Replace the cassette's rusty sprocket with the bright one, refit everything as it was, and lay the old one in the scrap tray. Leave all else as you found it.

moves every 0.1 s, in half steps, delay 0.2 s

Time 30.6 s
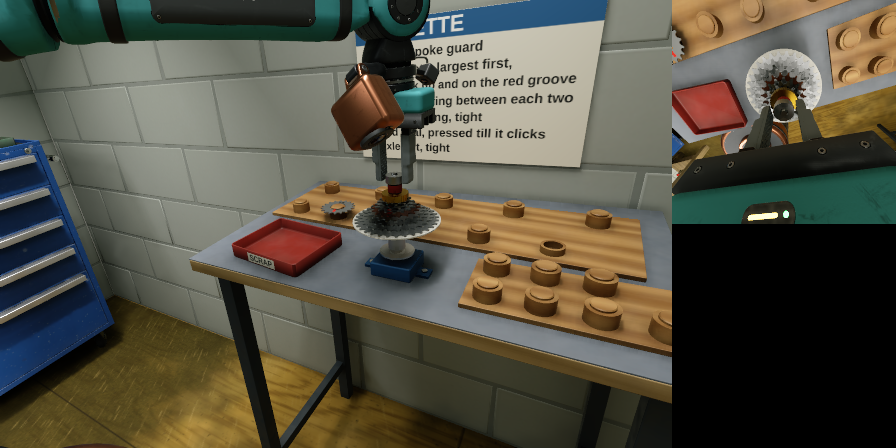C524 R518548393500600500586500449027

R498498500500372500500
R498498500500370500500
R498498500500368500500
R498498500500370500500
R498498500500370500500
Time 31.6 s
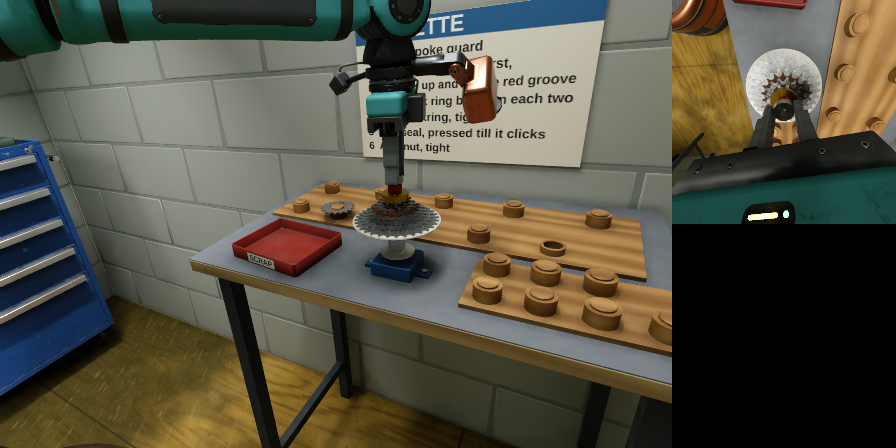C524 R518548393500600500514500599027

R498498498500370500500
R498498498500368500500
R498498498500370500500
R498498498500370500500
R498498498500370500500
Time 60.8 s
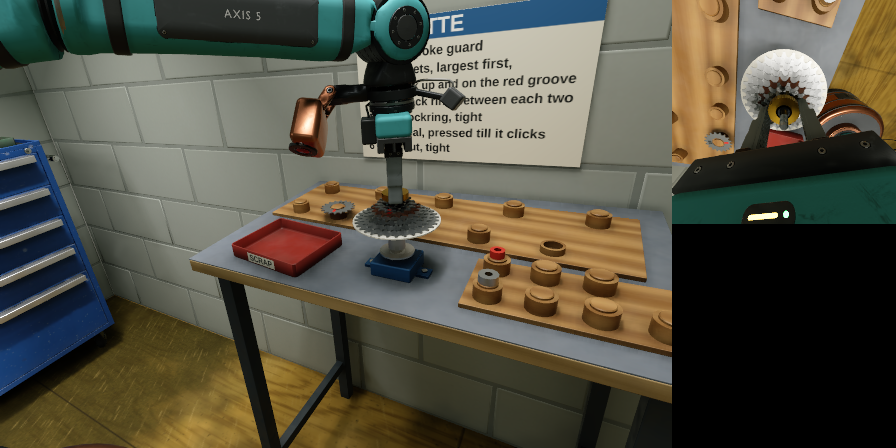C524 R518555393500600500503500400039

R500498498500494500500
hold
hold
R498498498500500500500
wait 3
R498498498500500500500
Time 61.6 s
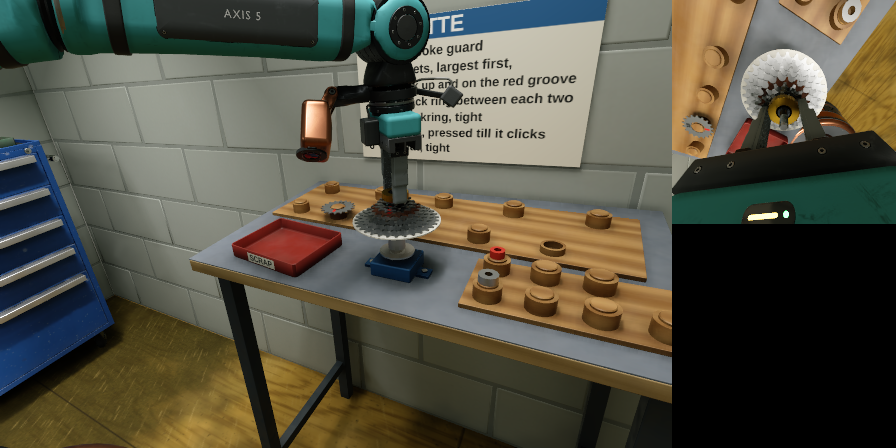C524 R518555393500600500516500401039

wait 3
R498498498500506500510
R498498498500532500500
R500498500500564500500
R500496500500598500500
R498496500500618500500
R498498500500628500500
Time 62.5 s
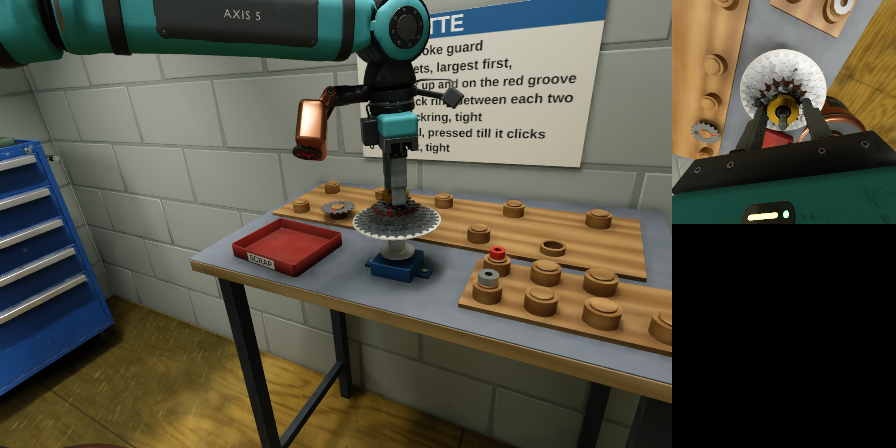C524 R518555393500600500492500400049

R498498500500630500500
R498498500500630500500
R498498498502630498500
R498498498502630498500
R498498498500630498500
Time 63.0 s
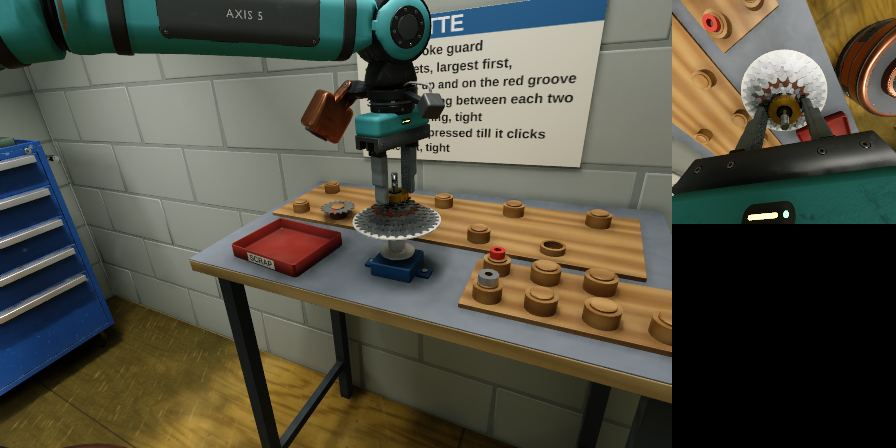C524 R518555393499600499411499454049

R498496500500630500500
R498498500500630500500
R498498500500630500500
R498498500500630498500
R498496500500630498500
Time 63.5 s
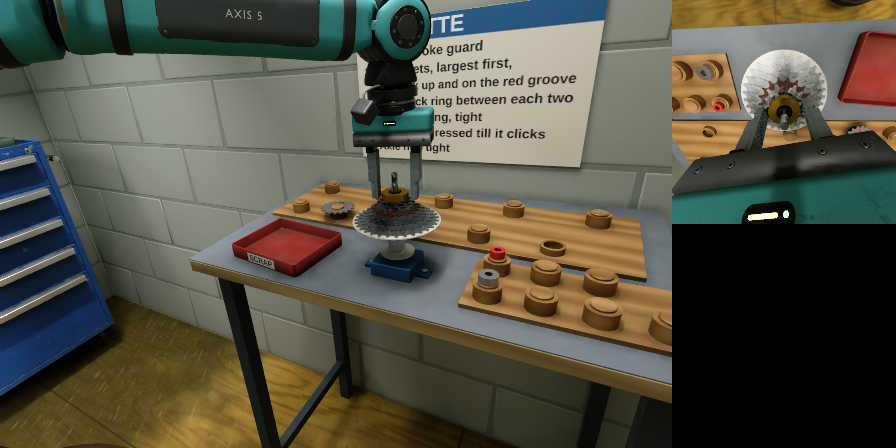C524 R518555393499600500415500553049

R496496500500630498500
R498498500500630500500
R498498500500630500500
R498498500500630500500
R498496498500630500500
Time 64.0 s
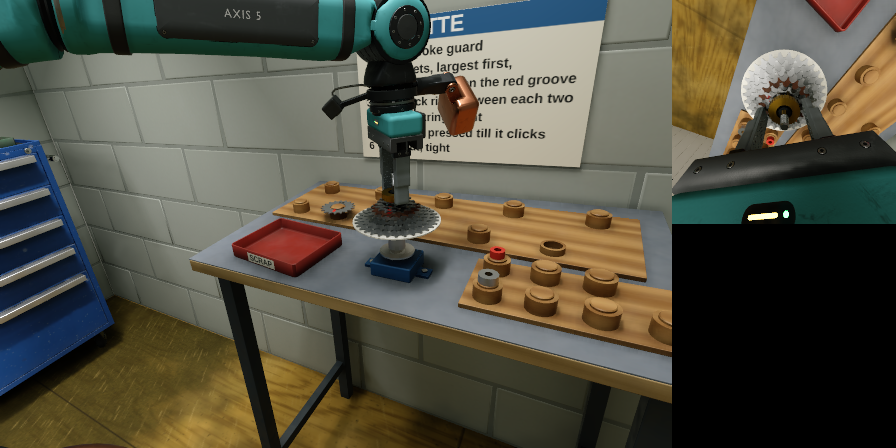C524 R518555393500600500502500600049

R498498500498630500500
R500498500498630500500
R498498500498630500500
R498496500500630500500
R498496498500632500500
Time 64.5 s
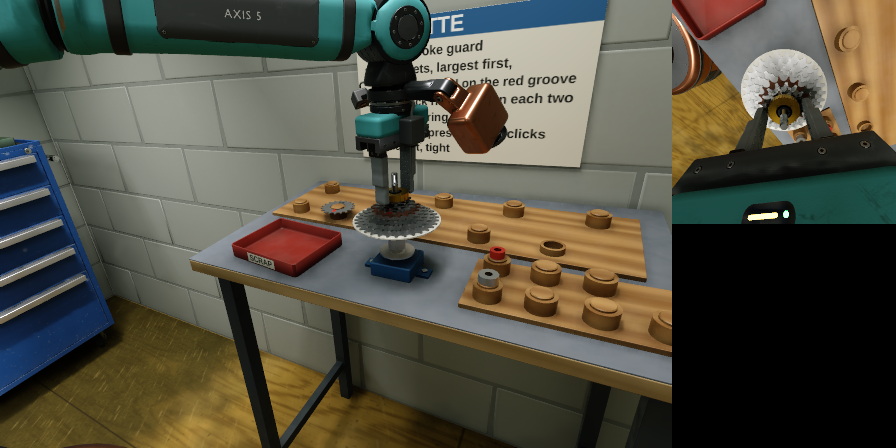C524 R518555393500600500587500550049

R498498500500632500500
R498498500500630500500
R498498500500616500500
R498498500500598500500
R498498498500564502500
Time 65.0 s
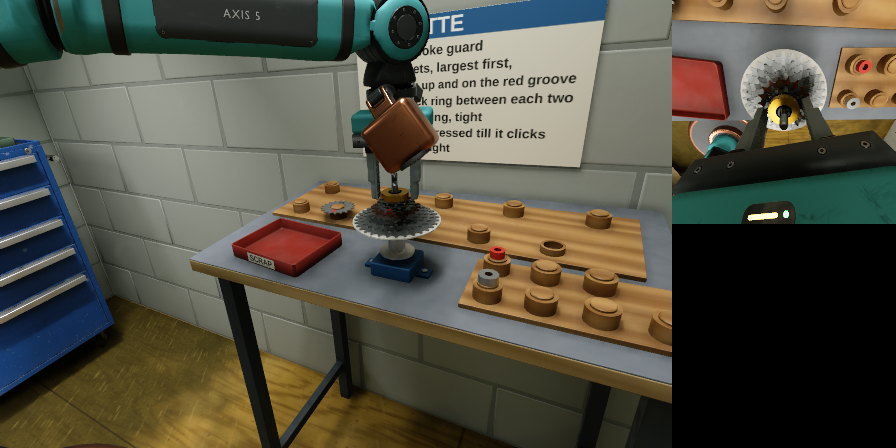C524 R518555393500600500587500451049

R498498500500532502500
hold
hold
hold
R498496498500470500480
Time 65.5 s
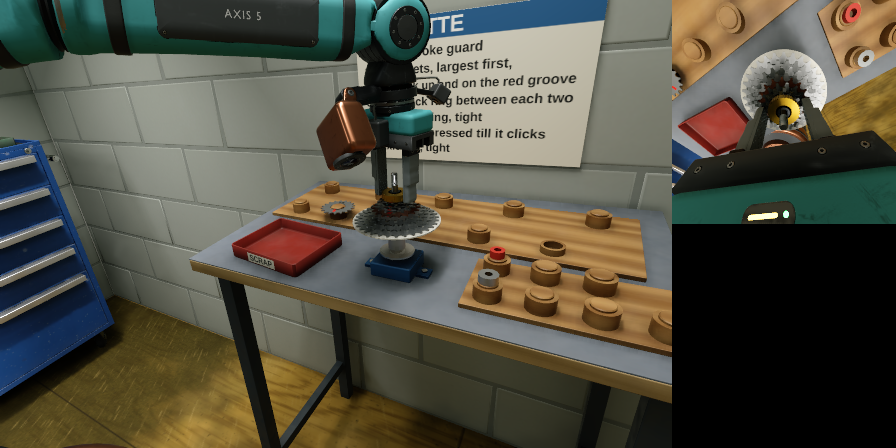C524 R518555393500600500562500422049

R498498498500438500500
R498498500500402500500
R498498500500384498500
R498498500500372498500
R498498500500370500500
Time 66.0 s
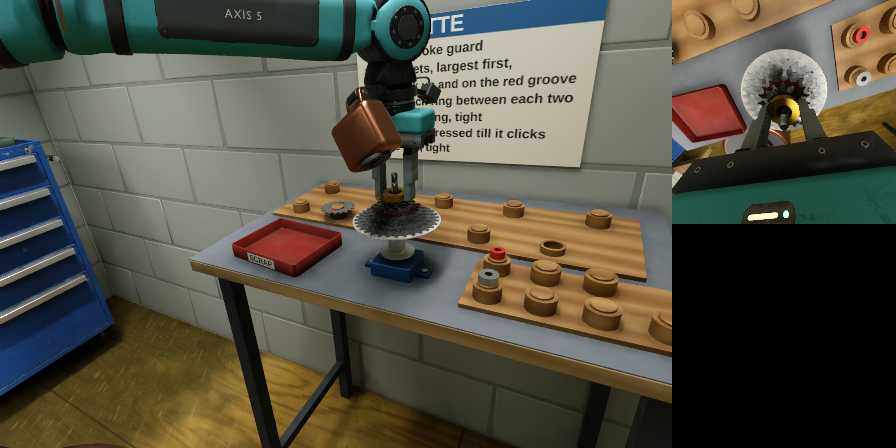C524 R518555393500600500589500454039

R498498500500370500500
R498498500500370500500
R498498500500368500500
R498498500502368500500
R498498498502370500500
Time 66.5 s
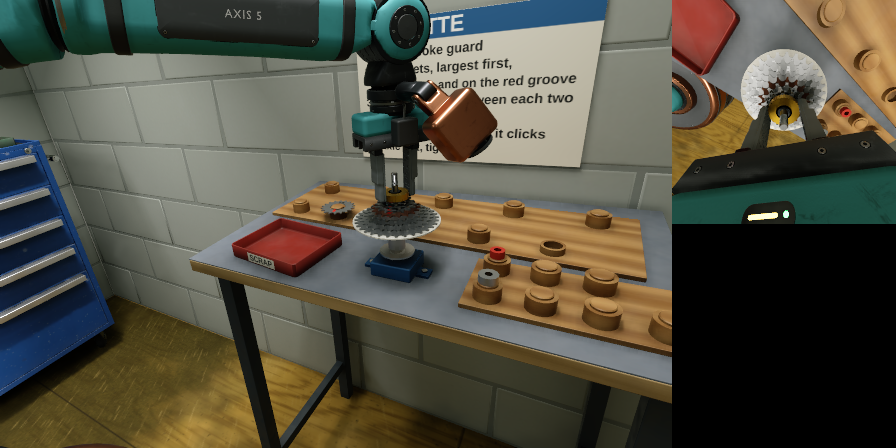C524 R518555393500600500585500552039

R498498498500370500500
R498498498500370500500
R498498500500370500500
R498498500500370500500
R498498500500370500500
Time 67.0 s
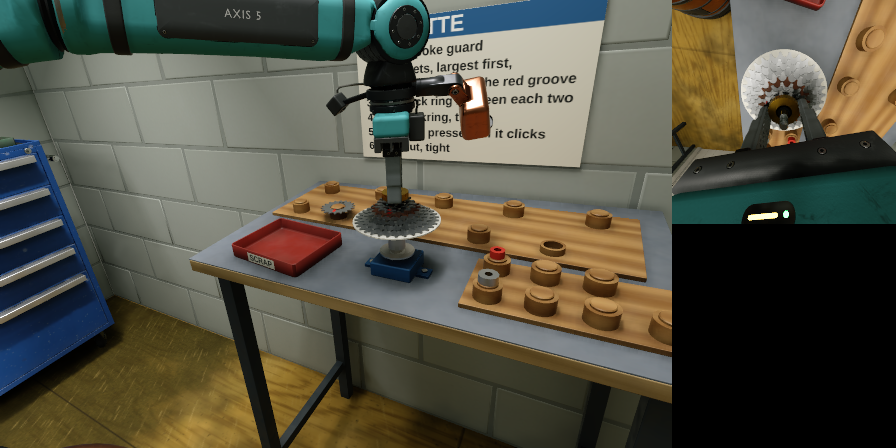C524 R518555393500600500498500600039

R498498498500370500500
R498498498500370500500
R498498498500368500500
R498498498500368500500
R498498498500370500500
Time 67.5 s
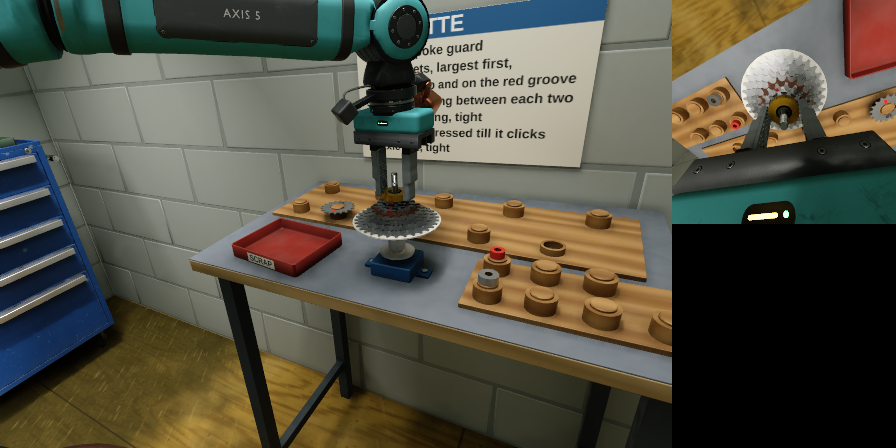C524 R518554393500600500413500550039

R498498498500370500500
R498498498500370500500
R498498498500370500500
R498498498500370500500
R498498498500370500500
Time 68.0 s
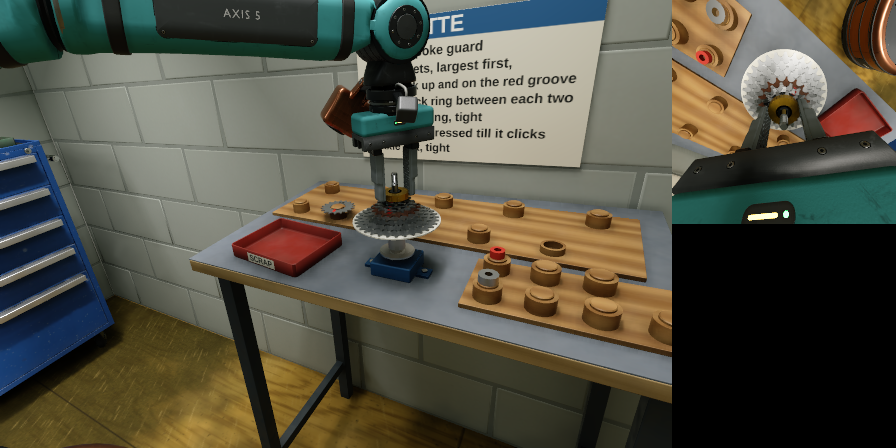C524 R518554393500600500413500451039

R498498498500370500500
R498498498500382500500
R498498498500400500500
R498498498500434500500
hold
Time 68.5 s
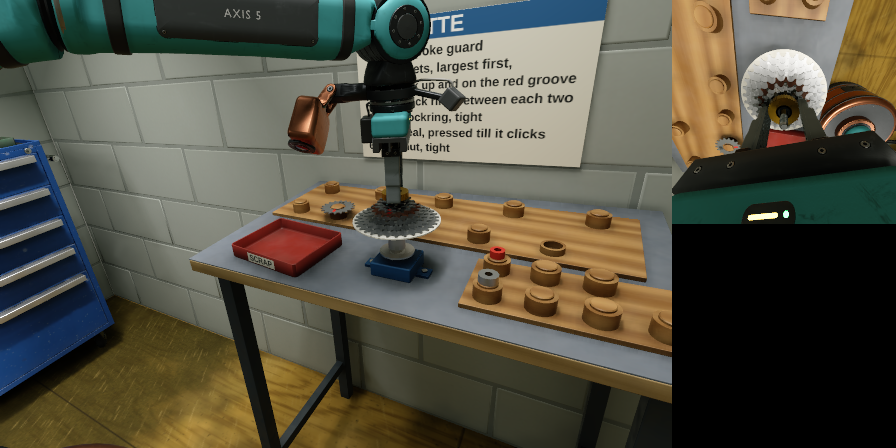C524 R518554393500600500494500400039

hold
hold
R498498498500530500510
R498498498500562500500
R498498498500598500500
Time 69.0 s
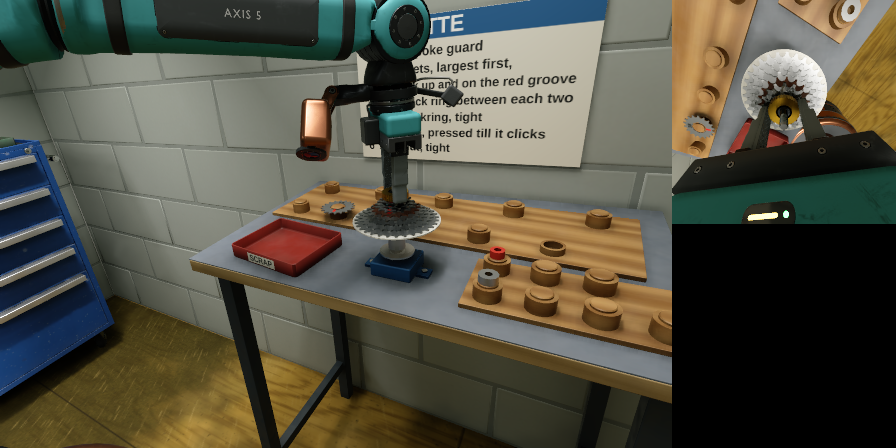C524 R518554393500600500515500401039

R498496500500616500500
R498496500500628500500
R498498500500630500500
R498498500500630500500
R498498500500630500500
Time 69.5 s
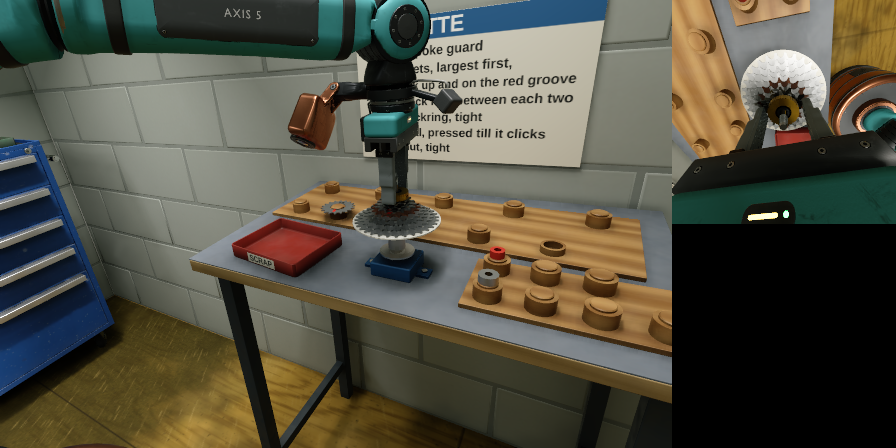C524 R518554393500600500438500422049

R498496500500630498500
R498498500500630498500
R498498500500630498500
R498498498502630500500
R498498498502632500500
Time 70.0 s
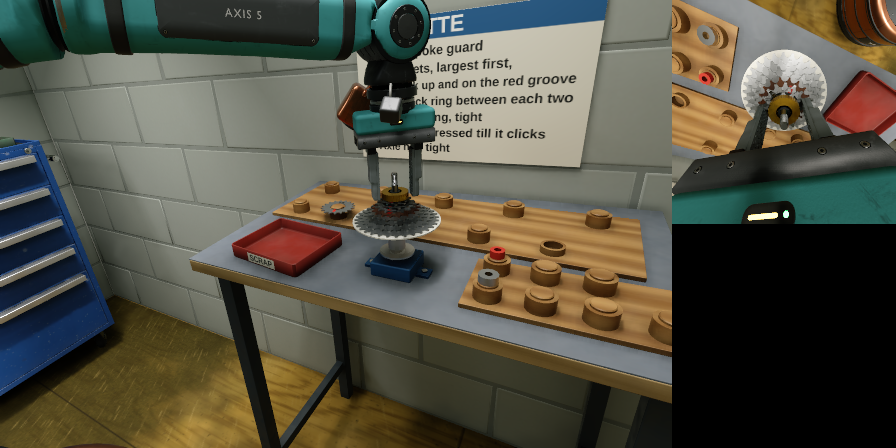C524 R518554393500600499401500514049

R498496498500632498500
R498496500498630498500
R498496500498630498500
R498498500500630500500
R498498500500630500500
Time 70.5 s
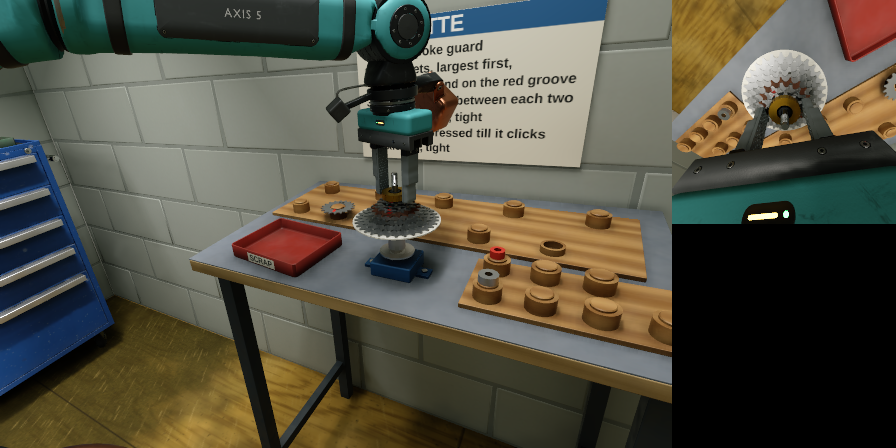C524 R518554393500600500461500592049

R498498500500630500500
R498498500500630500500
R498498500500630500500
R498498500500630500500
R498498500498630500500
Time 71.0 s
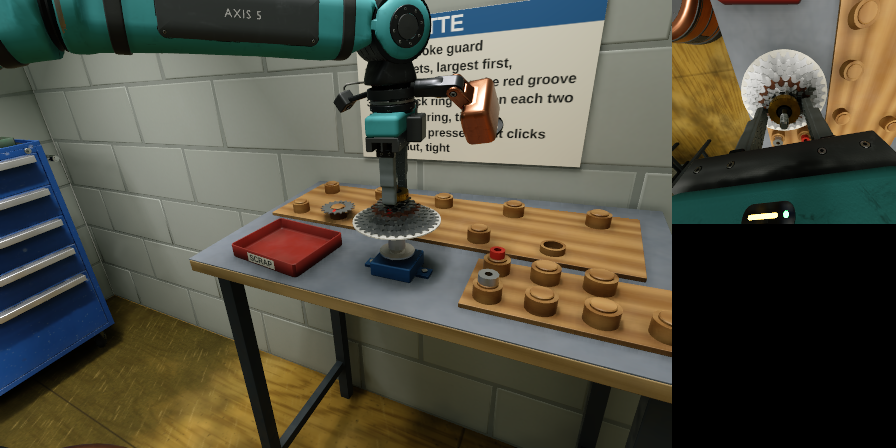C524 R518554393500600500560500580049

R498496500498630500500
R498496500498630500500
R500498500500630500500
R498498500500630500500
R498498498500618500500
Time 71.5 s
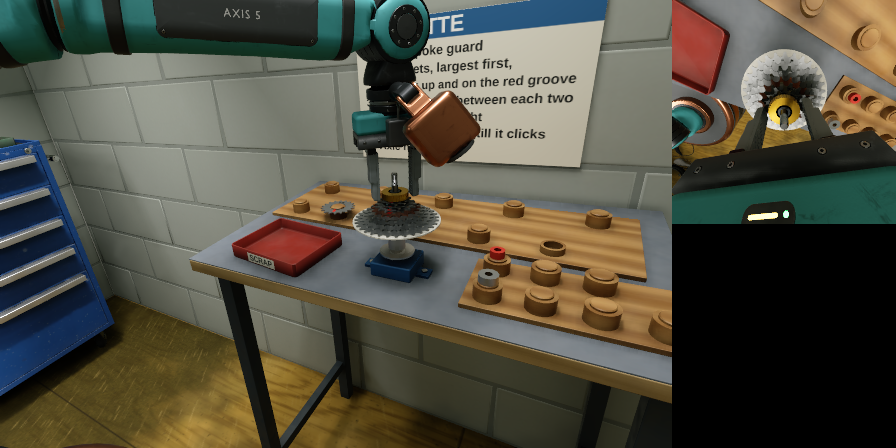C524 R518554393500600500599500490049

R498498498500600500500
R498498498500564500500
R500498500500532500500
hold
hold
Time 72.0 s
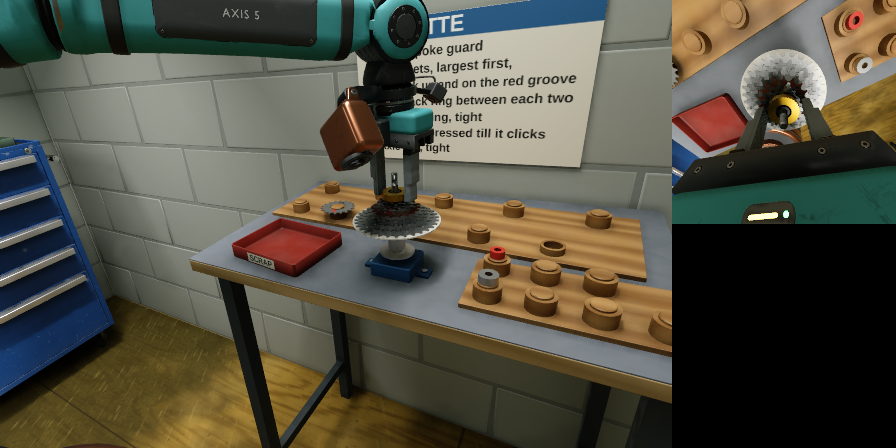C524 R518554393500600500564500423049

hold
R498496500500468500480
R498498500500436500500
R498498498500402500500
R498498498500384500500
